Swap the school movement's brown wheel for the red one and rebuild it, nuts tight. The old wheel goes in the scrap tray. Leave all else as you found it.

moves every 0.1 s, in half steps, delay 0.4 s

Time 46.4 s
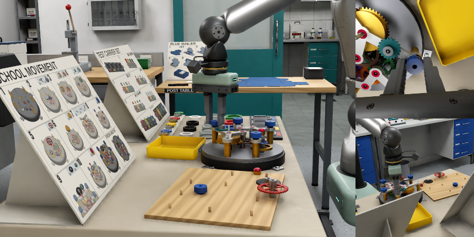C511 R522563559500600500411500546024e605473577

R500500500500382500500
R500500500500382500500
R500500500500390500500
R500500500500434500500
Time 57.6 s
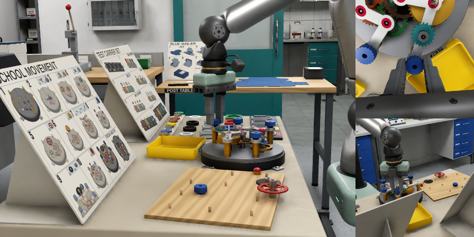C511 R522563559500600500425500433024e604473580

hold
hold
hold
R498486499500514500500
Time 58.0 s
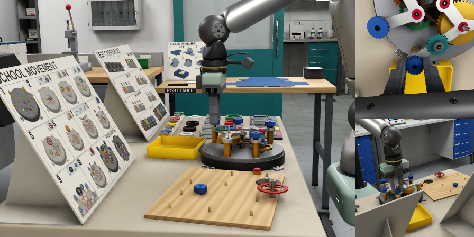C511 R522563559500600500479500402024e604473580

R496474494500532500500
R492476471500560500500
R484484447500586500500
R477494423500594500500
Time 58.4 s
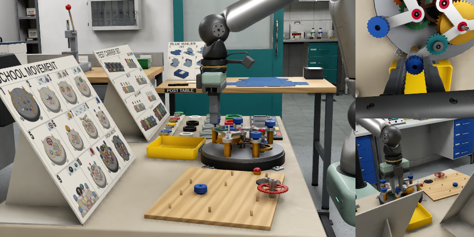C511 R522562559500600500478500403024e604473580

R470500408500592500500
R468506400500584500500
R469510399500578500500
R471516400500574500500
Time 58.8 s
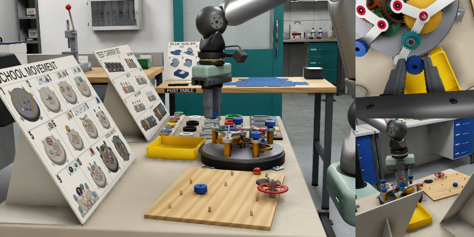C511 R519557551500600500432500426024e603474578

R470520401499572502500
R469522403499574502500
R469526403500576500500
R470534406500578500500
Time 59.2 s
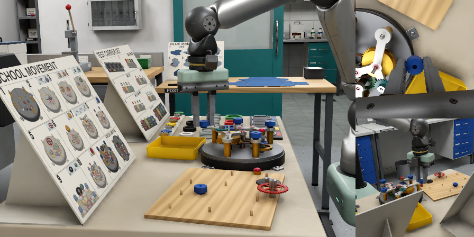C511 R513558531500600500404500474024e593479569

R472540409499584502500e469554425
R477548423499594502500
R482554439499594502500
R489548469499568502500
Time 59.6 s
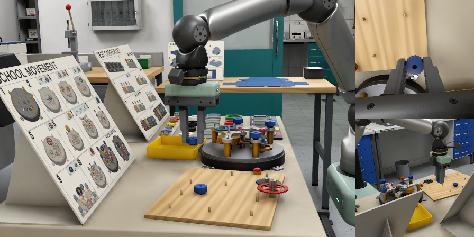C511 R506564507501600501407500537024e583488555

R497538489497538501500
R500526500498516499500
R499516502
R500506500
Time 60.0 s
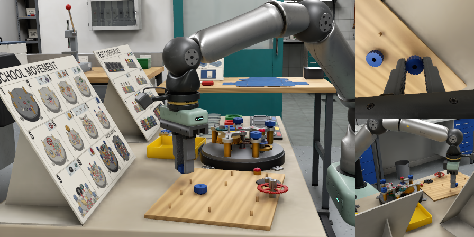C511 R501575491500600501450499587024e577499540

hold
hold
R500502500500500500510
hold
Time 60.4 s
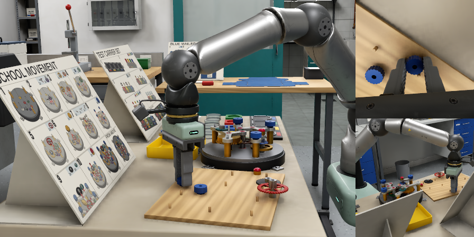C511 R501580491500600500460500592024e576502538

R500500500
hold
R500490500500502500500
R500474500500504500500
R504460509500528500500
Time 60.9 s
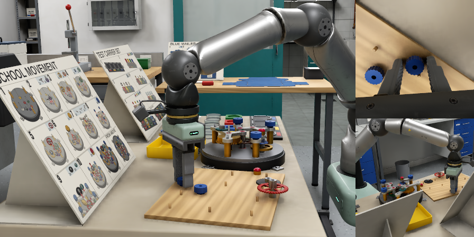C511 R501580491500600500460500592034e576502538

R511452523500568500500
R522450545500592500500
R533452567500598500500
R541458582500594500500
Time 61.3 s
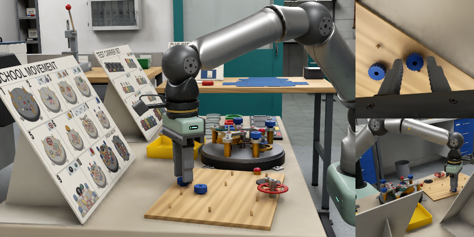C511 R501577491500600500464500593034e576501539

R544464590500586500500
R545470593501580498500
R546476593501576498500
R546480593501574498500e559460544
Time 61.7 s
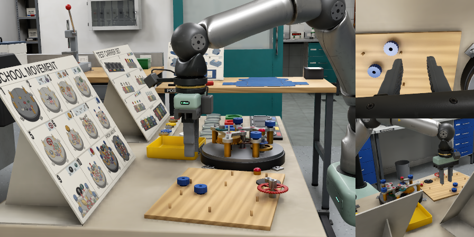C511 R507566503500600500531501595034e584492543

R546482593501572498500
R546486593503572499500
R547488596502574501500
R547490596500580500500
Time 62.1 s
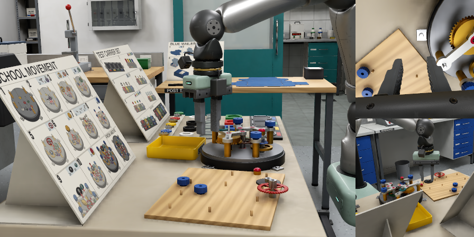C511 R517560524500600499580501560034e598481553

R547494596501586498500
R542502589501592498500
R537506577500598500500
R527514557501592498500
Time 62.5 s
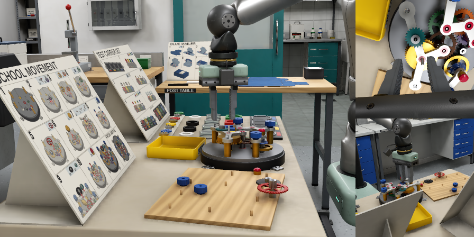C511 R527557545499600500600501507034e610473565

R516524531501576498500
R507528513503552499500
R503524504502522501500
R500516500
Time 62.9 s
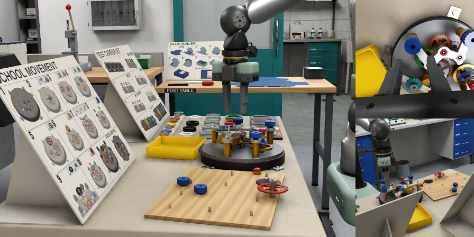C511 R536558563500600499580500440034e619470579

R500506500500500500500
hold
hold
R500500500500450500466
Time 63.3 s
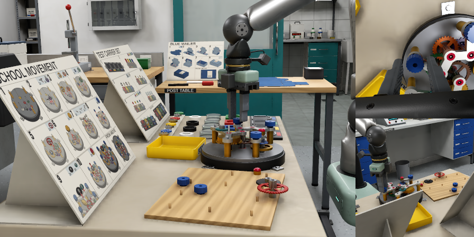C511 R537563566500600500558500418034e620470580

R500500500500400500500
R500500500500384500500
R500500500500382500500
R500500500500382500500
R500500500500382500500
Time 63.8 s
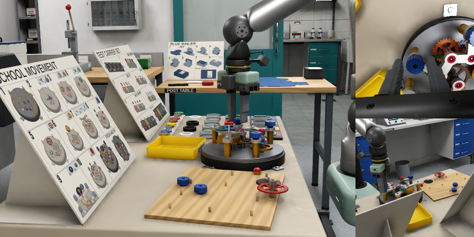C511 R537563566500600500562500421033e620470580

R500500500500382500500
R500500500500382500500
R500500500500382500500
R500500500500384500500
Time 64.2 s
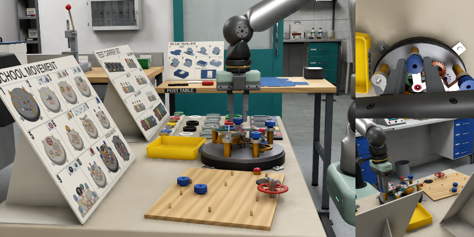C511 R537563566500600500600500509024e620470580

R500500500500382500500
R500502500500382500500
R500502500500382500500
R500502500500382500500
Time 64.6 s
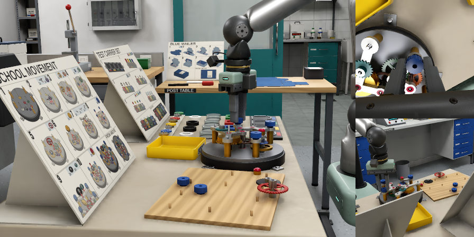C511 R537563566500600500555500584024e620470581

R500502500500382500500
R500502500500384500500
R500502500500382500500
R500502500500382500500
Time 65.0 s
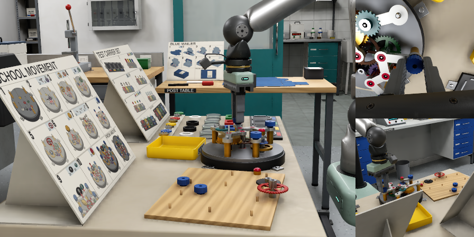C511 R537563566500600500480500598024e620470581

R500502500500382500500
R500502500500382500500
R500502500500384500500
R500502500500382500500
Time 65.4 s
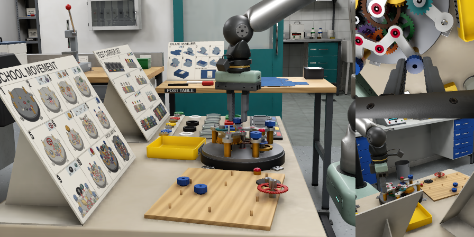C511 R537563566500600500406500535024e620470581

R500502500500382500500
R500502500500400500510
R500502500500482500500
R500502500500570500500
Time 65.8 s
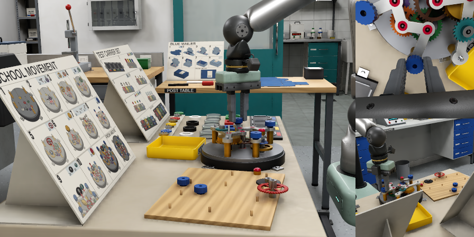C511 R537563566500600500414500448024e620470581

R500500500500610500500
R500500500500618500500
R499500502500618500500
R499500502500616500500
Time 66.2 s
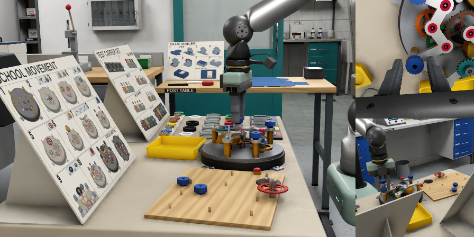C511 R537563566500600500456500410034e619470581

R500500500500618500500
R500500500500618500500
R500500500500618500500
R500500500500616500500
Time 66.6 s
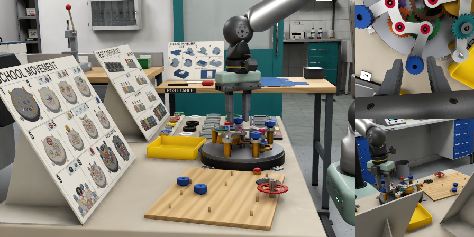C511 R537564566500600500403500475034e620470581

R500500500500616500500
R500500500500618500500
R501500498498618499500
R501500498498618499500
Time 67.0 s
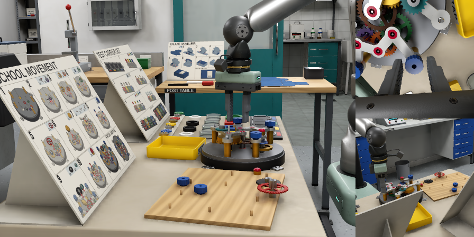C511 R537564566500600500421500561034e620470581

R500500500500616500500
R500500500500616500500
R500500500500618500500e502502492
R500500500500618500500
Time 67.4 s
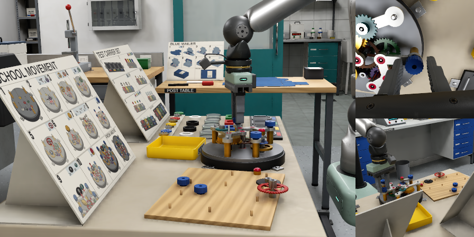C511 R537564566500600500498500600034e620470581

R499498497500634500500
R500498500500626500500
R499500502500618500500
R500500500500616500500
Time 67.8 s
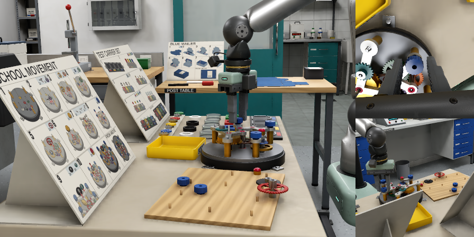C511 R537564566500600500572500569034e620470581

R500500500500616500500
R500500500500602500466
R500500500500518500500
R500500500500428500500
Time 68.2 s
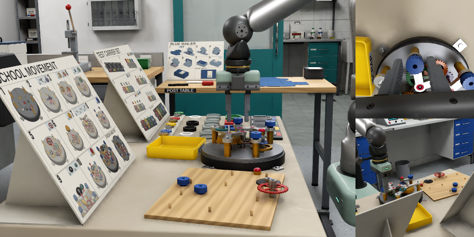C511 R537563566500600500598500480034e620470580

R500500500500390500500
R500500500500382500500
R500500500500382500500
R500500500500384500500
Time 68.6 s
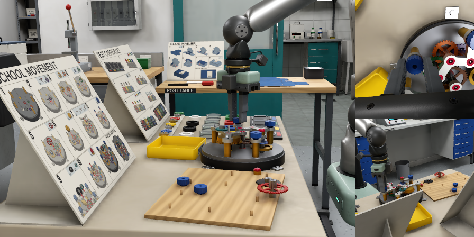C511 R537563566500600500571500430023e620470580

R500500500500382500500
R500500500500382500500
R500502500500382500500
R500502500500384500500
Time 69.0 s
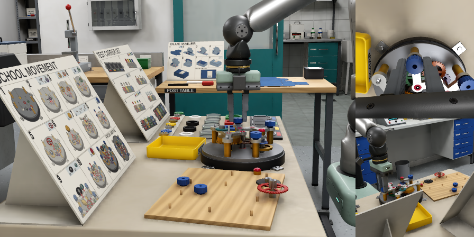C511 R537563566500600500600500509023e620470580

R500502500500384500500
R500502500500382500500
R500502500500382500500
R500502500500382500500
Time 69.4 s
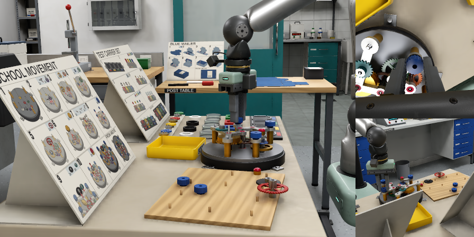C511 R537563566500600500555500584023e620470581

R500502500500382500500
R500502500500382500500
R500502500501384498500
R500502500501382498500
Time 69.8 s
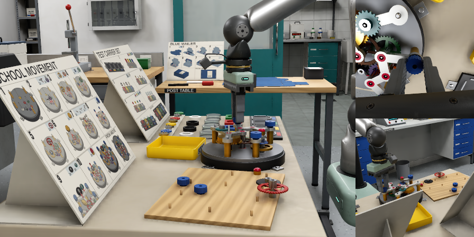C511 R537563566500600500480500598023e620470581

R500502500500382500500
R500502500500382500500
R500502500500382500500
R500502500500384500500
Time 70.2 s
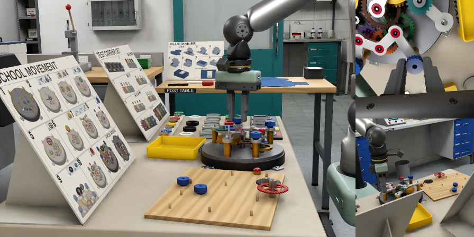C511 R537563566500600500411500545023e620470581

R500502500500382500500
R500502500500390500500
R500502500500432500500
R500502500500476500500
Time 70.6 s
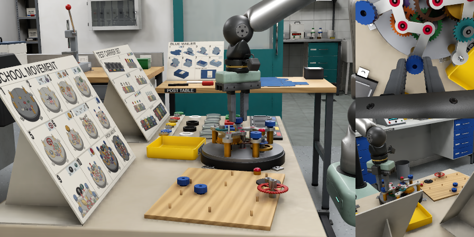C511 R537563566500600500414500448023e620470581

hold
hold
R500502500500552500511
R500502500500602500500
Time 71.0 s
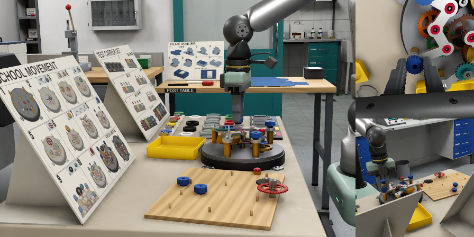C511 R537563566500600500471500404023e620470581

R500502500500618500500
R499500502500618500500
R499500502500616500500
R500500500500616500500
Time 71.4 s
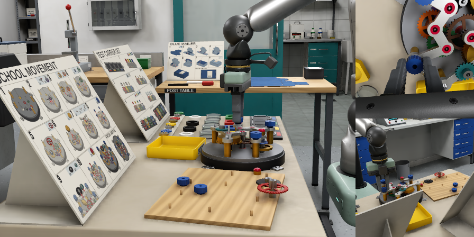C511 R537563566500600500459500409028e620470581

R500500500500618500500
R500500500500618500500
R500500500500618500500
R501500498500616500500
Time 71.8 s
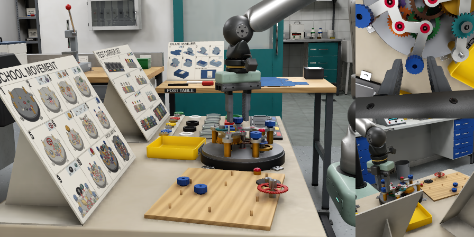C511 R537563566500600500406500465034e620470581

R501500498500616500500
R500500500500618500500
R500500500498618499500
R500500500498616499500
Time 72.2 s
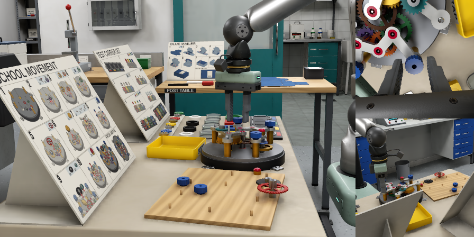C511 R537563566500600500421500561034e620470581

R500500500500616500500
R500500500500618500500
R500500500500618500500
R500500500500618500500
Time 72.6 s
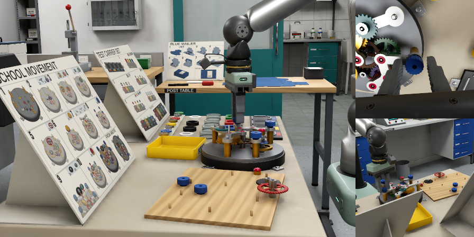C511 R537563566500600500498500600034e620470581

R500500500500618500500
R499500502500618500500
R500500500500618500500
R500500500500616500500
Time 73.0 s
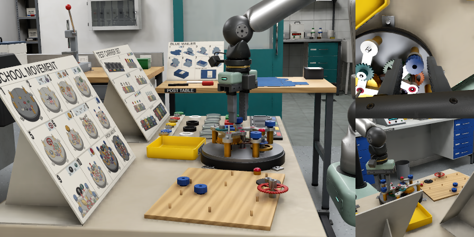C511 R537563566500600500577500564034e620470581

R500500500500616500500
R500500500500602500466
R500500500500518500500
R500500500500428500500
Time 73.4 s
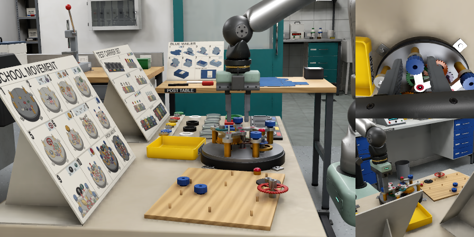C511 R537563566500600500598500479034e619470581

R500500500500390500500
R500500500500382500500
R500500500500382500500
R500500500500382500500
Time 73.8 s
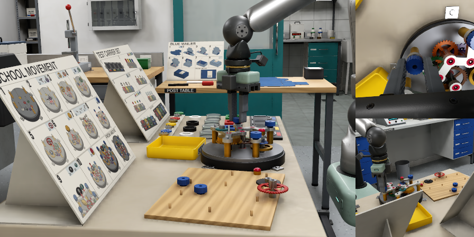C511 R537563566500600500571500430023e619470581

R500500500500382500500
R500500500500384500500
R500500500500384500500
R500500500500382500500
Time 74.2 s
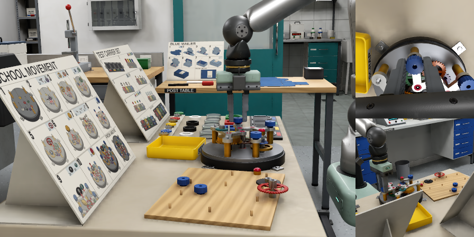C511 R537563566500600500600500498023e619470581

R500500500500382500500
R500500500500382500500
R500500500500382500500
R500500500500382500500
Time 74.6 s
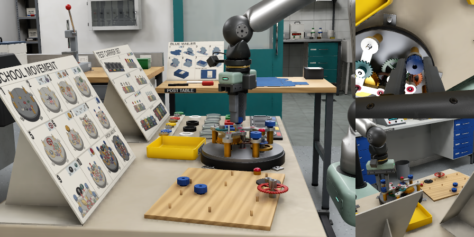C511 R537563566500600500555500583023e619470581

R500502500500382500500
R500502500500382500500
R500502500500382500500
R500502500500384500500
